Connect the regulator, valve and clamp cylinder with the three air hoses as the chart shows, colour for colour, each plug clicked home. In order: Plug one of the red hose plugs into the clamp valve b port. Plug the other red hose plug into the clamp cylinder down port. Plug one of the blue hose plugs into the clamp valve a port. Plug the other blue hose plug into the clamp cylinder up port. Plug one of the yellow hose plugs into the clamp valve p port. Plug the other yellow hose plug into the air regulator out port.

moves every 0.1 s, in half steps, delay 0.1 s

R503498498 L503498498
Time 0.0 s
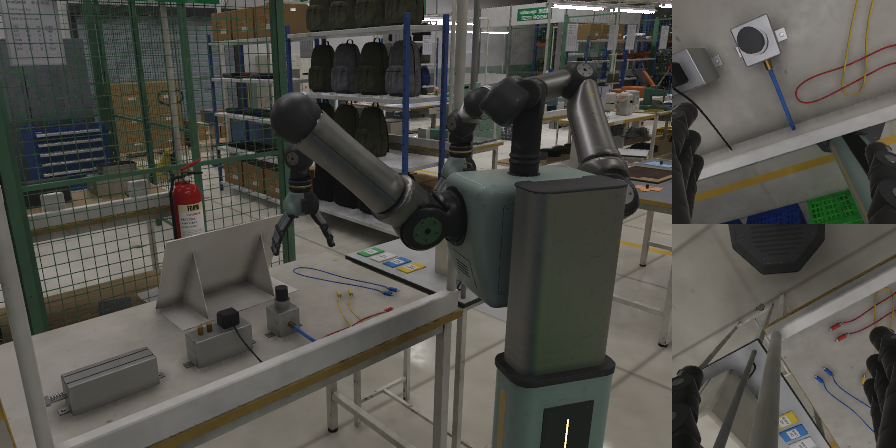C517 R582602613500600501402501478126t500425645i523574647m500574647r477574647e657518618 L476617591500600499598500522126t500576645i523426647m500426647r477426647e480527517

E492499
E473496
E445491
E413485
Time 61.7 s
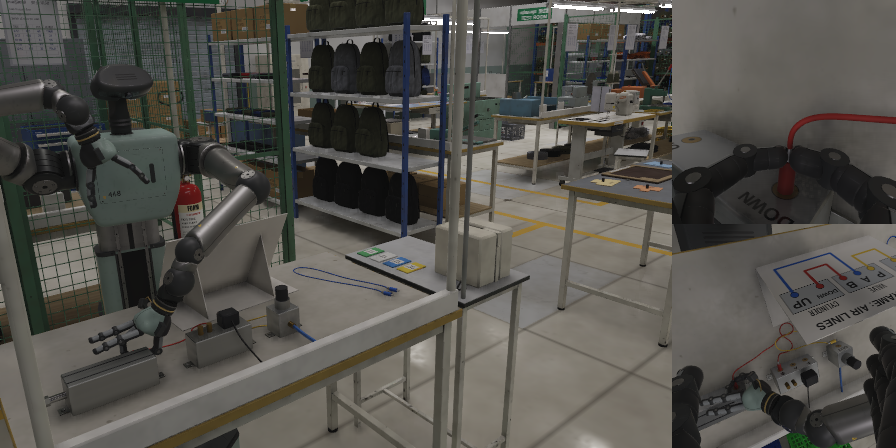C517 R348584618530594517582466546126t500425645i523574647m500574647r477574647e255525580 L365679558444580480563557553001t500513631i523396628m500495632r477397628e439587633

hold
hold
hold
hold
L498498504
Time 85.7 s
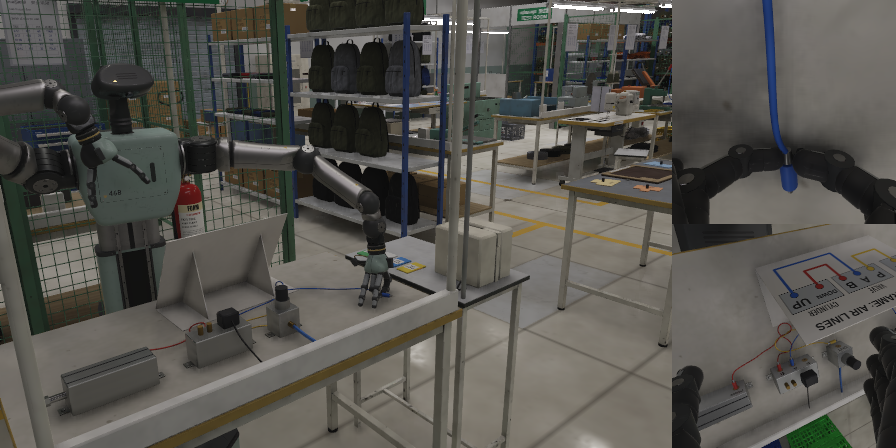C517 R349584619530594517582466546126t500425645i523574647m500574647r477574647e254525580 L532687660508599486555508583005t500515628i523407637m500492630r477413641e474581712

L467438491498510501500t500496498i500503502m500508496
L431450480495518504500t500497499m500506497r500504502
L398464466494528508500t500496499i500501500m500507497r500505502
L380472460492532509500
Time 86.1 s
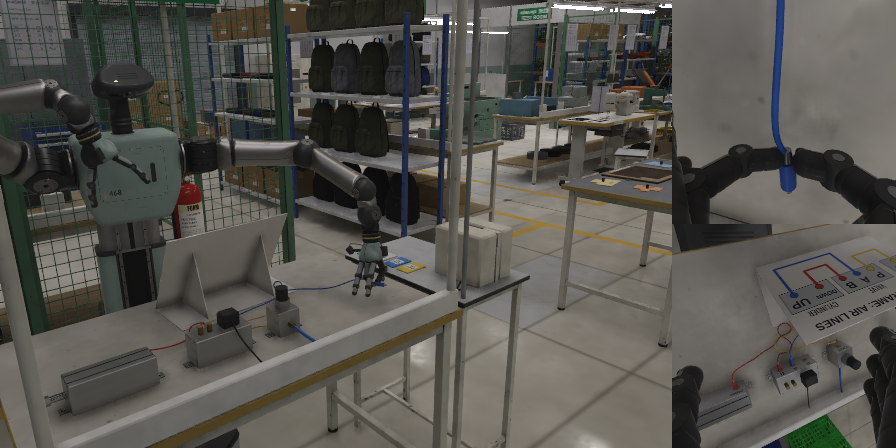C517 R349583619530594517582466546126t500425645i523574647m500574647r477574647e254525580 L525676658506599484561510579004t500515628i523412641m500493630r477418643e473577720

L377476459492534509500t500496498i500501500m500506497
L374476459493534511500t500495497i500504502m500508495
L379474458493532514500t500494496i500506503m500509494
L376476455493532514500t500493496i500506503m500510493e502492496
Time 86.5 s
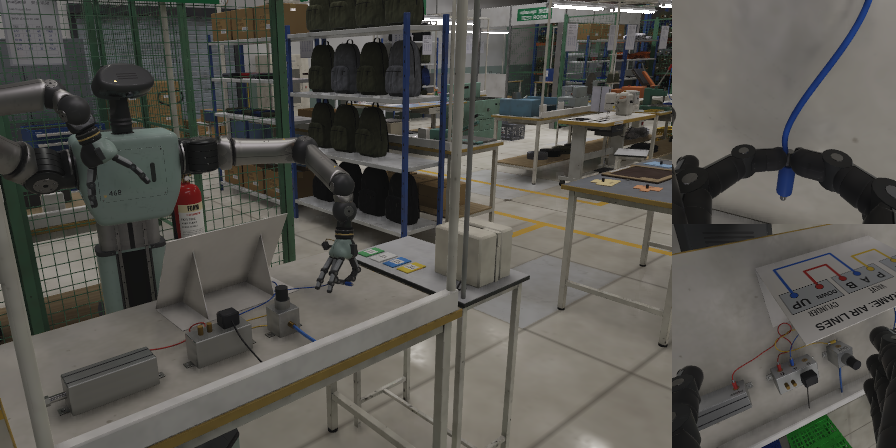C517 R349583619530594517582466546126t500425645i523574647m500574647r477574647e254525580 L499671649495598478578518561002t500514628i523414641m500494630r477423645e471576727

L378480454495528512500t500493496i500505502m500511493e507492484
L378482448496522511500t500494497i500504502m500509495e507494471
L380486444498516510500t500495497i500504502m500508495
L382490440498510510500t500494498m500509495
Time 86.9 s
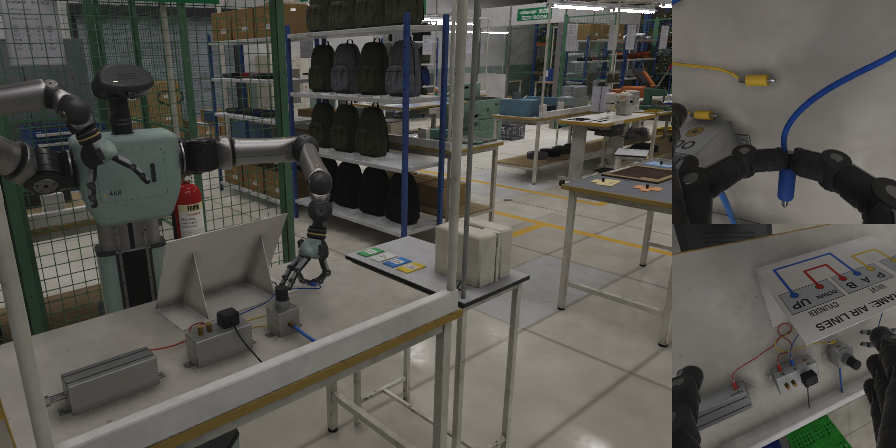C517 R349584619530594517582466546126t500425645i523574647m500574647r477574647e254525580 L472667639482596477586527543001t500514628i523420644m500495630r477423645e472575725

L383494439499504508500m500510494
L389496434498498507500m500509495
Re500500500 L387500428498492507500t500495498m500508496e507500415
L389502426500488506500t500494497m500510494
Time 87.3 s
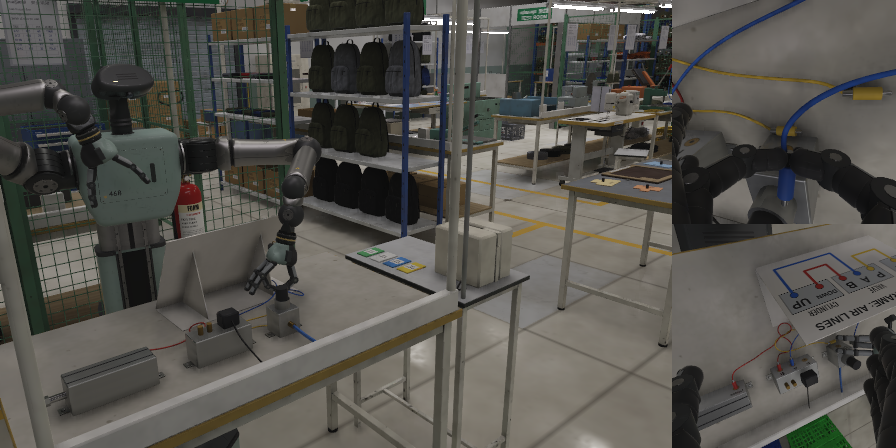C517 R349583619530594517582466546126t500425645i523574647m500574647r477574647e254525580 L447665625476594477586532539001t500513629i523423645m500495630r477423645e474575712

L393502425500488506500t500493496m500511493
L391504427500488506500t500492496m500513492
L391504427500486506500t500491495m500514491e482514392
L390504425498488507500e473510387
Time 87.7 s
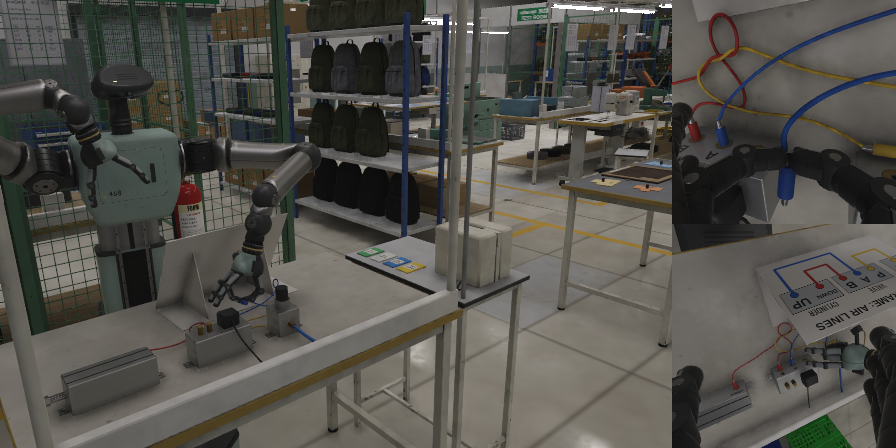C517 R349584619530594517582466546126t500425645i523574647m500574647r477574647e254525580 L423666609474593475581535547001t500513629i523423646m500495631r477423645e474577690

L393504425497490505500m500515490
L390502425497490505500t500490494
L393500428495492507500
L394500430495494507500e444520406
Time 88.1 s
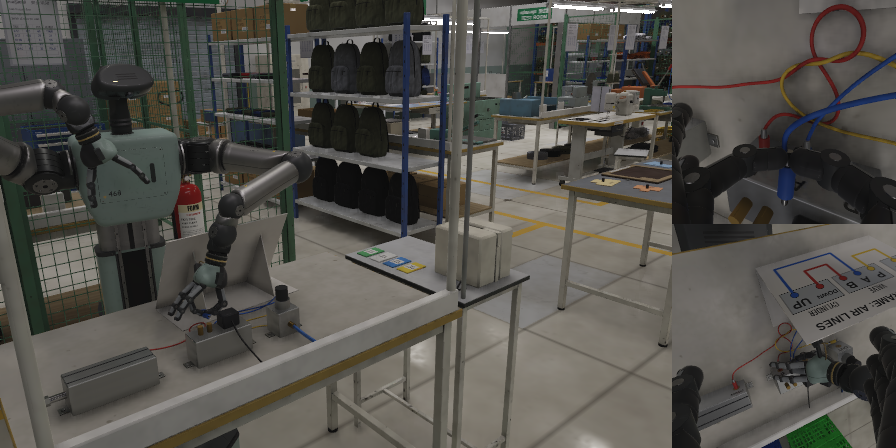C517 R349584619530594517582466546126t500425645i523574647m500574647r477574647e254524580 L400668592472592472575539554000t500513629i523423646m500495631r477423645e466580666

L394500430495494507500e440514410
L393500428494496508500e431520414
L391500427494498508500e426522421
L393498428492500506500e424518428
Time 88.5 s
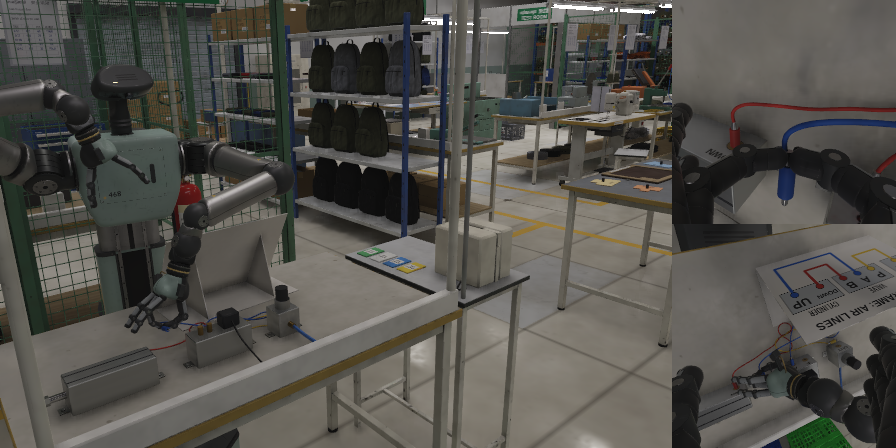C517 R348583619530594517582466546126t500425645i523574647m500574647r477574647e254525580 L376668575468589468570545555000t500513629i523423646m500495631r477423645e453584646

L391498429492500506500e418522433
L393498428491500508500e416518440
L397498430491500508500
L398500432494500508500
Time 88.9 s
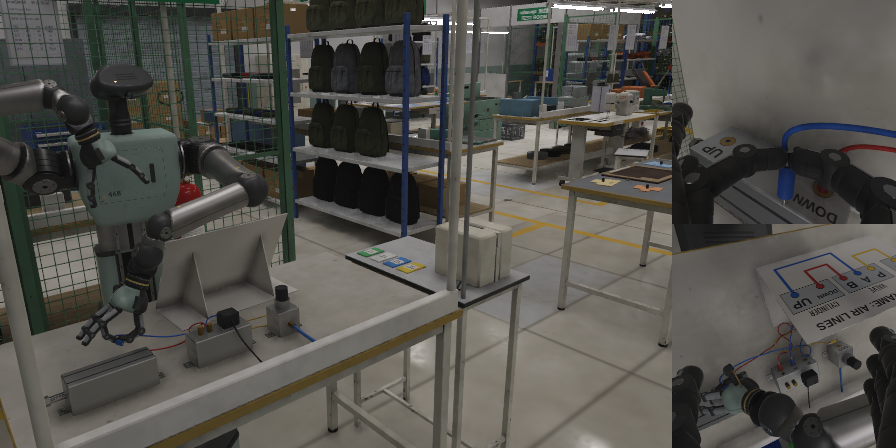C517 R348584618530594517582466546126t500425645i523574647m500574647r477574647e254525580 L352668559464586464568551553000t500513629i523423646m500495631r477423645e435588631

L405506436494500508500
L437524453494500505500
L470542470
L494546484496500501500e475524498
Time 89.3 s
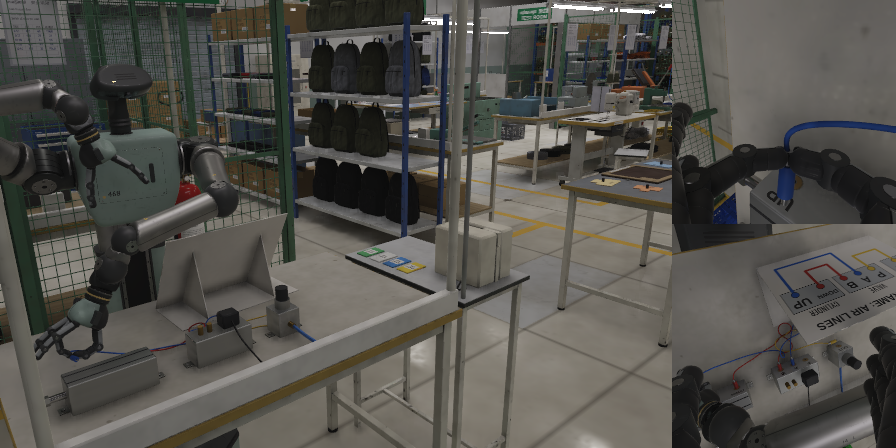C517 R348584618530594517582466546126t500425645i523574647m500574647r477574647e254524580 L332671545459583461565556551000t500513629i523423646m500495631r477423645e416593622

L505540493t500492495m500513491e487518500
L507522499t500492496m500512493
L503506503t500495498m500508496r500501500
hold
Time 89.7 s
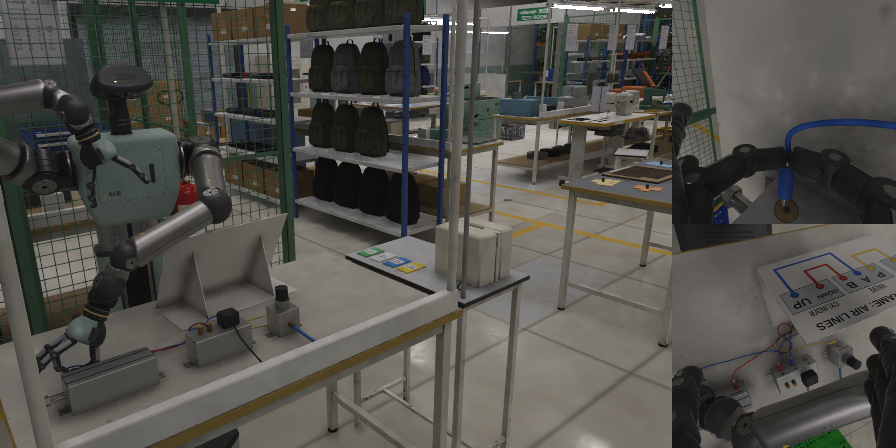C517 R348584618530594517582466546126t500425645i523574647m500574647r477574647e255524580 L332679542459582460565557550000t500513629i523423646m500495631r477423645e412597622

Lm500508495
Lr500499500
hold
L503498503
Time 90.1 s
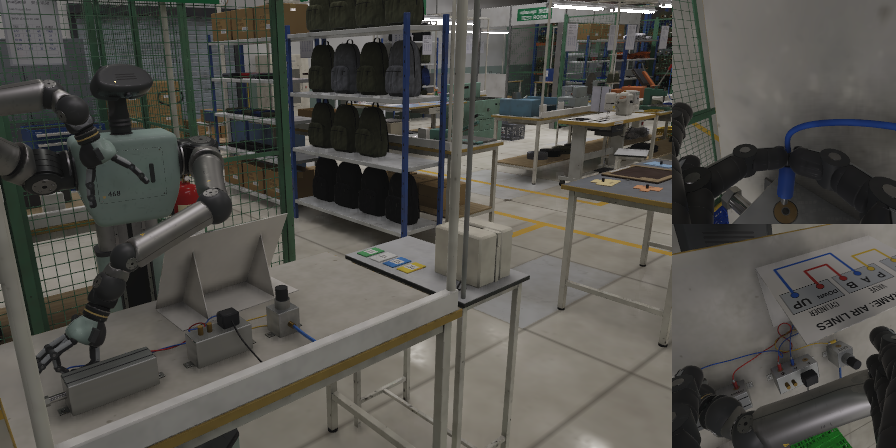C517 R348584618530594517582466546126t500425645i523574647m500574647r477574647e254525580 L331679542459582459565557550000t500513630i523423646m500495632r477423645e412597622

L504498505
L504498505
hold
hold
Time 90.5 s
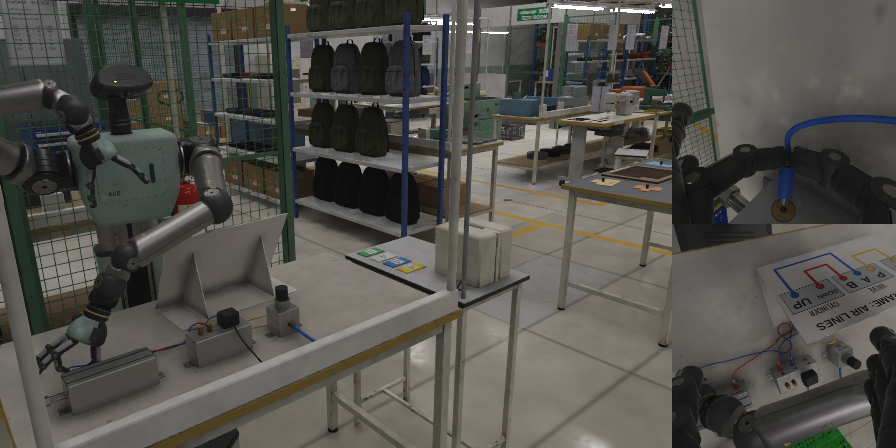C517 R348584618530594517582466546126t500425645i523574647m500574647r477574647e254525580 L332679543459582459565557550000t500513630i523423646m500495632r477422645e413597622

L503496503507504505500
L503496503513508510500t500493496i500499499m500510493
L503494500520512515500m500511493
L503494500523516518500
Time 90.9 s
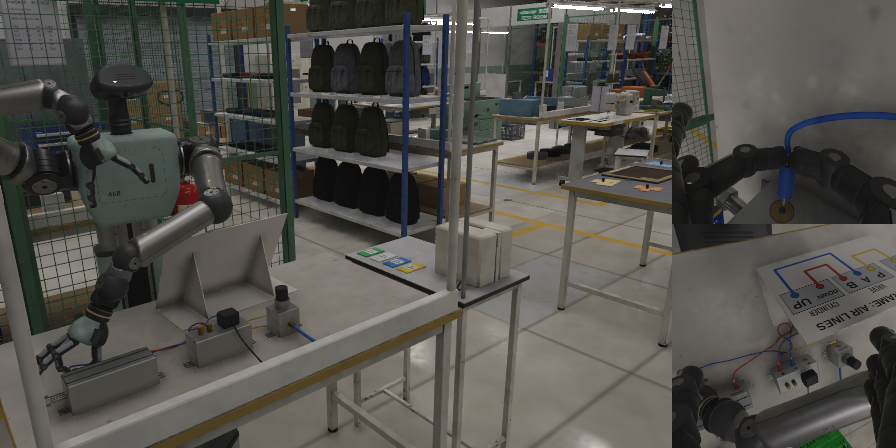C517 R348584618530594517582466546126t500425645i523574647m500574647r477574647e254525580 L332679543455582465564557551000t500513630i523423646m500495631r477422645e413597622

L501494502520514517500
L501494504515510511500
L501494504508506506500
hold
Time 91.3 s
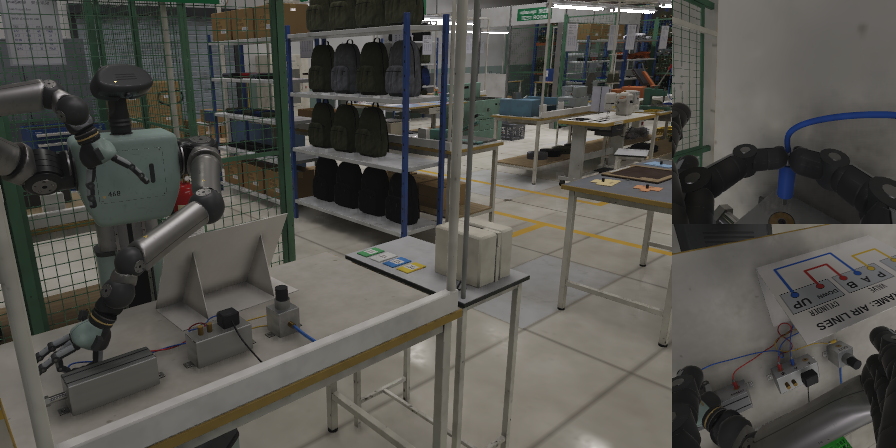C517 R348584618530594517582466546126t500425645i523574647m500574647r477574647e254525580 L332678543443580482563557553000t500513630i523422645m500495631r477422645e407596620

hold
hold
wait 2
L500500503
hold
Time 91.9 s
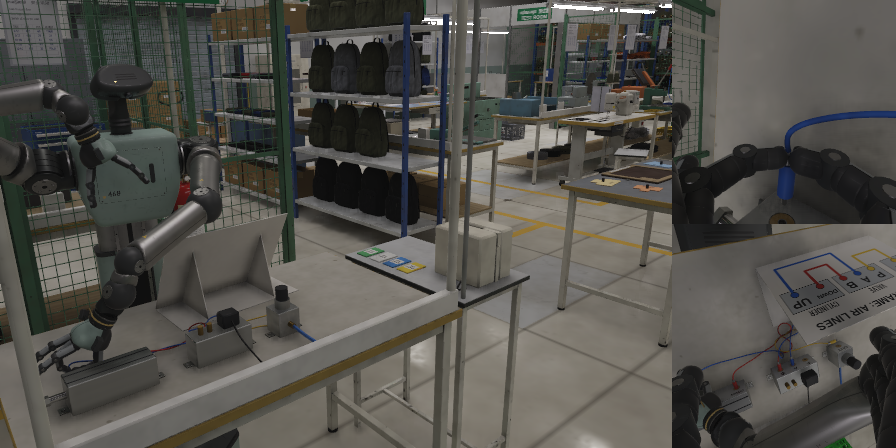C517 R348584618530594517582466546126t500425645i523574647m500574647r477574647e254524580 L332678543442580483563557553000t500513630i523422645m500495631r477422645e406596620

hold
hold
L508496494499498498500
L514496486496498498500
L516496484
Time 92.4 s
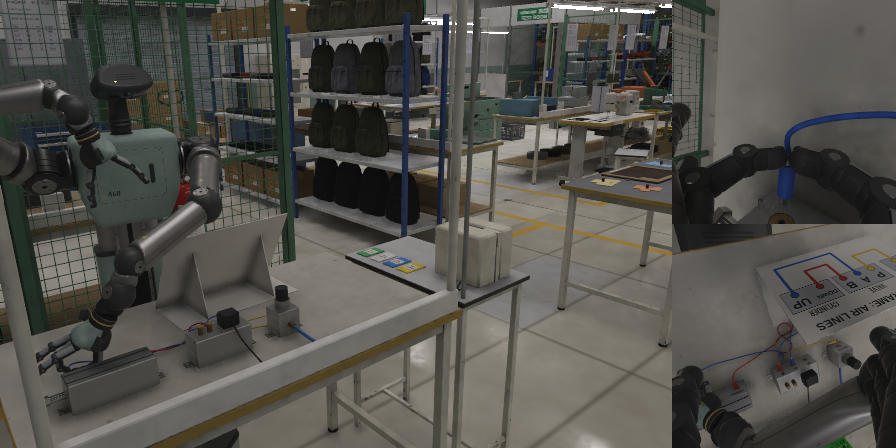C517 R348584618530594517582466546126t500425645i523574647m500574647r477574647e254525580 L333678542443580483563557553000t500513630i523422645m500495631r477422645e406596620

L515496487
L515496490
L515496490
L518496487t500491495m500513492
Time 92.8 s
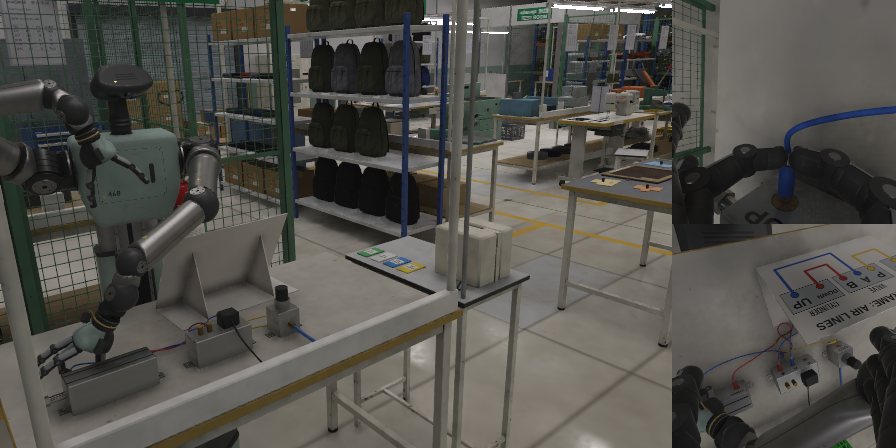C517 R348584618530594517582466546126t500425645i523574647m500574647r477574647e254525580 L335678539443580482563557553000t500513630i523422645m500495632r477422645e404595619

L523496484t500490494m500515490
L526498481t500489493m500517488
L529498478t500488492m500518487
Lt500486491m500520485
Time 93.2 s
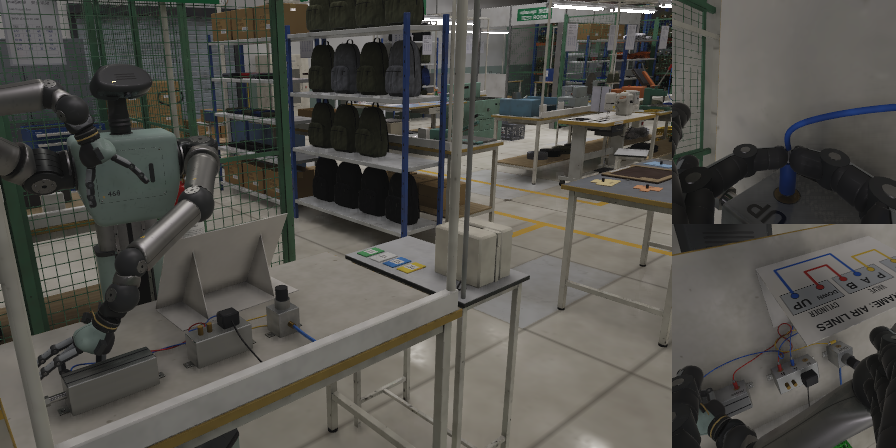C517 R348583619530594517582466546126t500425645i523574647m500574647r477574647e254524580 L336678538442580483563557552000t500513630i523422645m500495632r477422645e401595619

L521496485t500486490m500521484
hold
hold
L516496491
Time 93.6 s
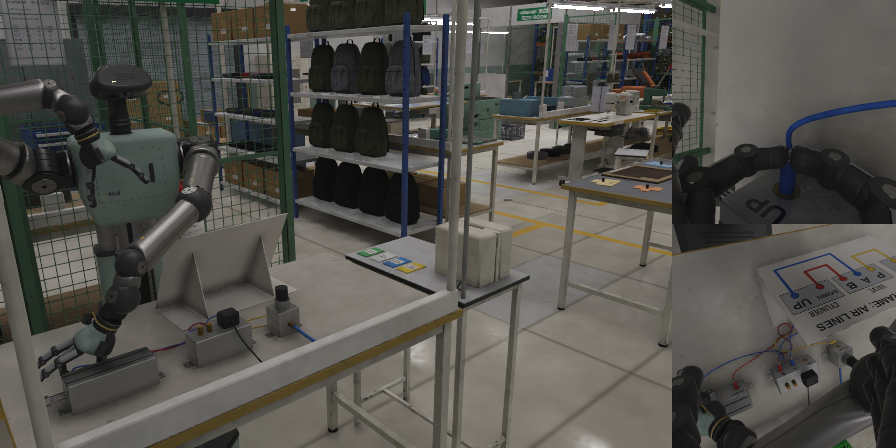C517 R348583619530594517582466546126t500425645i523574647m500574647r477574647e255525580 L337678537442580483563557553000t500513631i523422645m500496632r477422645e399595618

L510496497
L504498502
L500498506
L500496506
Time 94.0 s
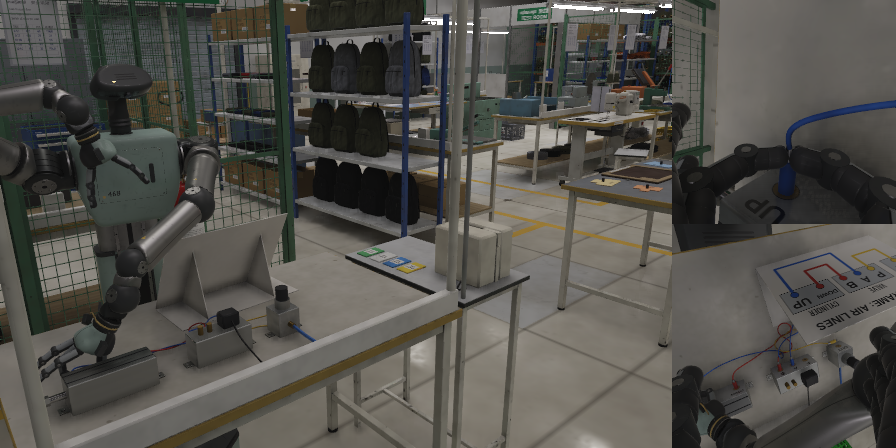C517 R348584618530594517582466546126t500425645i523574647m500574647r477574647e255525580 L337678537443580481563557553000t500513630i523422645m500496632r477422645e401595619

hold
Lt500489493i500501501m500516488r500501500
Lt500490494m500514490
Lt500492495m500511492
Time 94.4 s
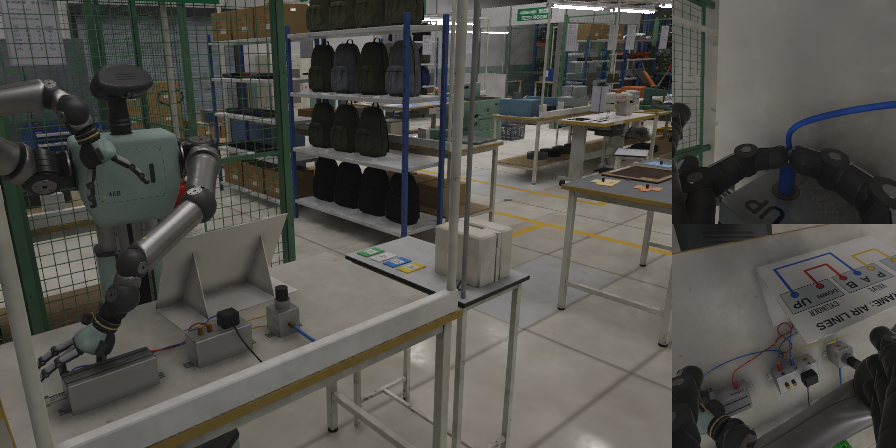C517 R348584618530594517582466546126t500425645i523574647m500574647r477574647e255525580 L337678537443580481563557553000t500513630i523422645m500496632r477423645e402595619

Lt500497499i500500499m500504498r500499500
L501498504t500501500m500499500
Li500499499
L504500505t500501500m500499500
Lt500502500m500499500
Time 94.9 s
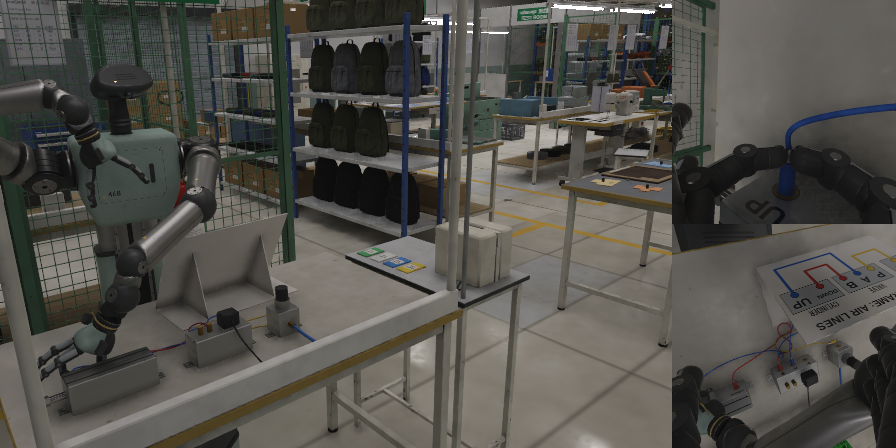C517 R348583618530594517582466546126t500425645i523574647m500574647r477574647e254524580 L337678537443580481563557553002t500514631i523423645m500495632r477422645e402595619

L505498506t500504500m500497500
L512486508t500506499i500492496m500491499r500492496
L517470511500498500500t500508499i500485492m500485498r500486492
L518450519t500510500i500485492m500486498r500483490
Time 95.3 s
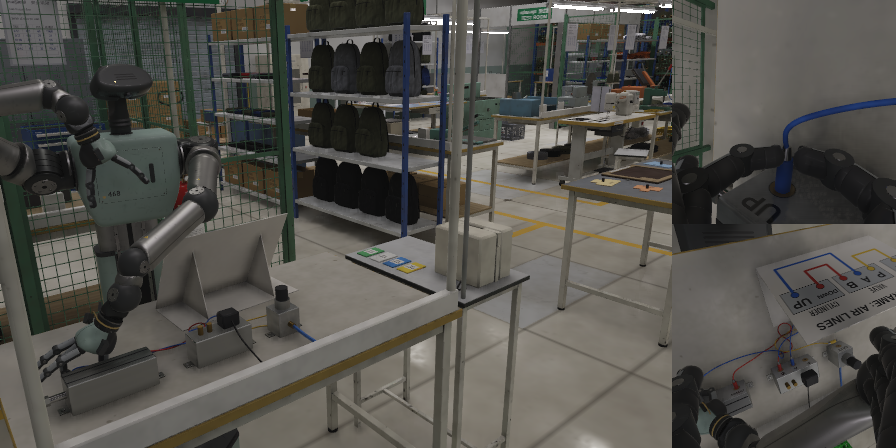C517 R348584618530594517582466546126t500425645i523574647m500574647r477574647e254525580 L338677538443580481563557553008t500517630i523421644m500492632r477421645e405595619

L520436527500494500500t500507500i500484490r500487491
L536440543499476498500t500503500i500490492m500496500r500489492
L556450555500458497500t500500499i500492494m500499500r500491493
L578458565500442497500t500498499r500494496
